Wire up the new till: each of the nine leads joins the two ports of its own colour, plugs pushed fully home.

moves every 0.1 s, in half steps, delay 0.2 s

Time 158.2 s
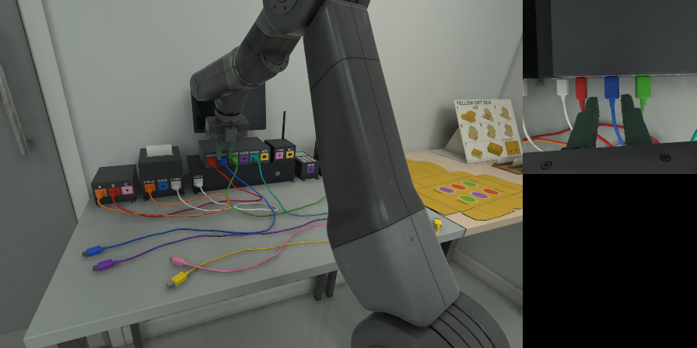C523 R474565439485594531590500543023e516478342

R453498440500462500500
R452502441500462500500
R450508443500462500500
R449512441500462500500
R452516441500462500500
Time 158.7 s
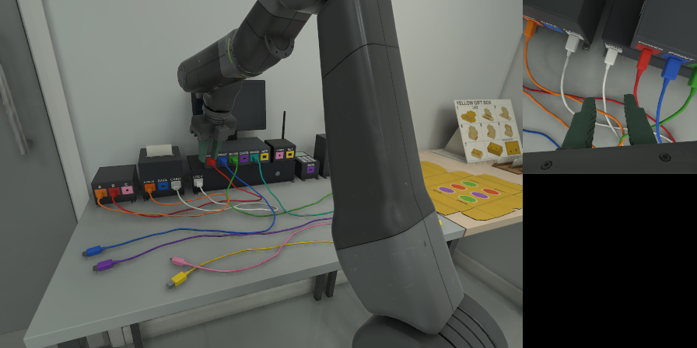C523 R463563423476594524569499572029e518473333

R453518443498462501500
R453520443498462501500
R453520443500462500500
R454520442500462500500
R456522443500462500500
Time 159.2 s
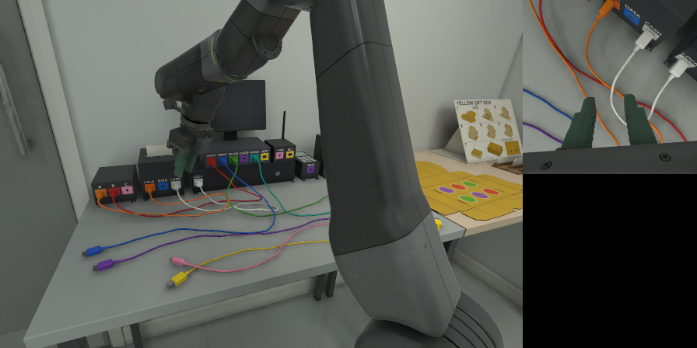C523 R449568408469594514540500592029e514473330

R456522443500462500500
R454520442498462501500
R456520443498462501500
R456520443500462500500
R456520443500462500500
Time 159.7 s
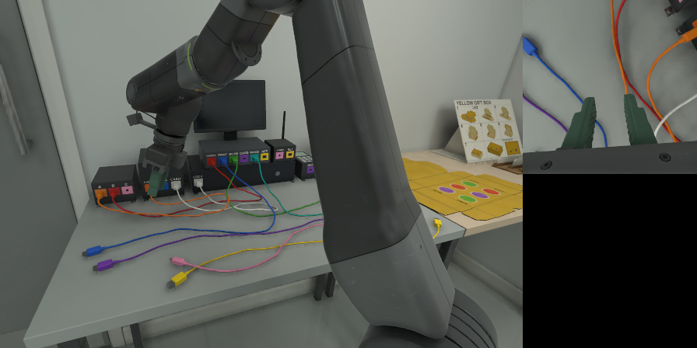C523 R435575391466594501501500600029e507475328

R456520443500462500500
R456520443498462501500
R457522442498462501500
R460522445500462500500
R461522447500464500500
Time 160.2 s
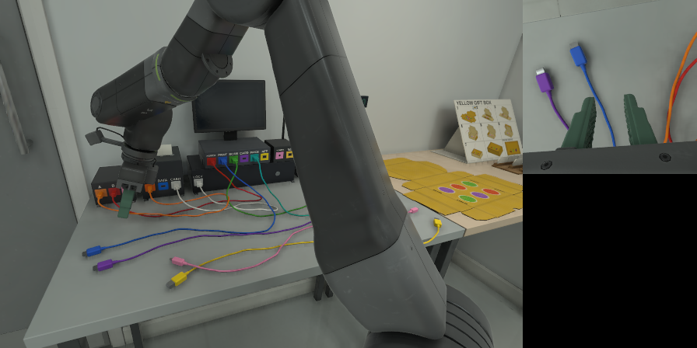C523 R423581377468594489469500595029e501478327

R470520458501472502500
R481516472500480503500
R493506485498490501500
hold
R502498499500500500500
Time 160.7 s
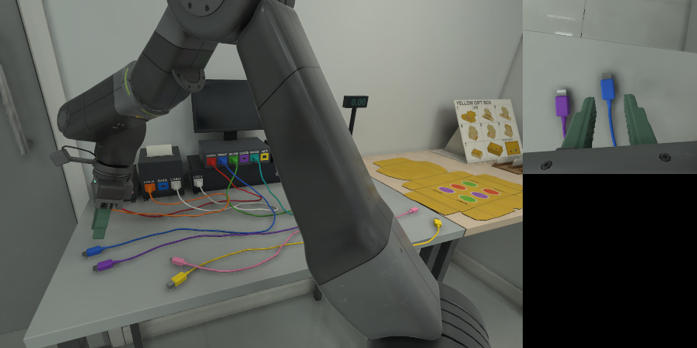C523 R415586366471594482445500583029e493482326

hold
hold
hold
R504498499
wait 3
R499508496
R494520492
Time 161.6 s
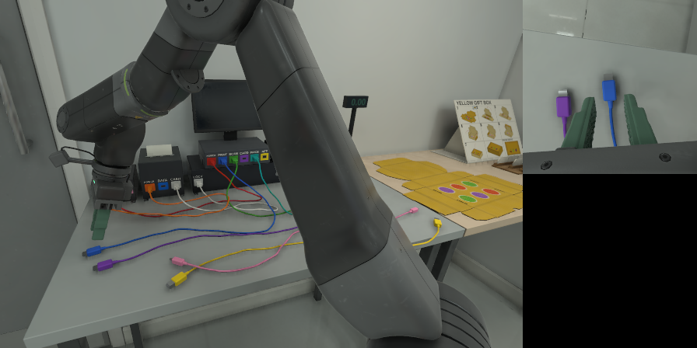C523 R415586366472594481445500583029e493482326

R491532492
R491536492
R496532495
R500524497
R502512499
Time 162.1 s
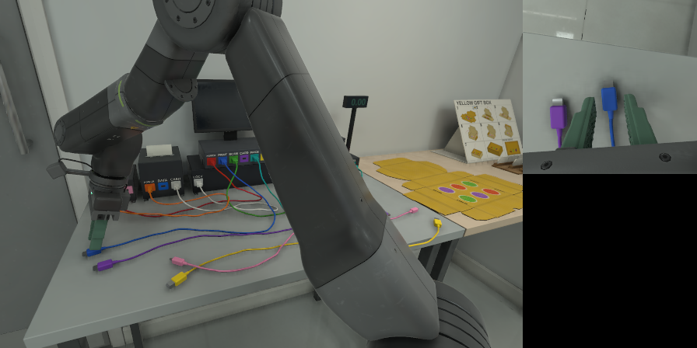C523 R413593365472594481445500583029e489485327

hold
hold
R503498500500498500472
hold
hold
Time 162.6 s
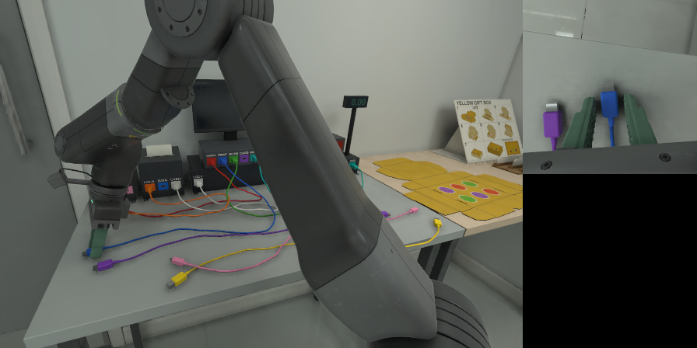C523 R413596364472594481445500583029e488486327

hold
hold
hold
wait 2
R502482499500502500500
R502466499500508500500
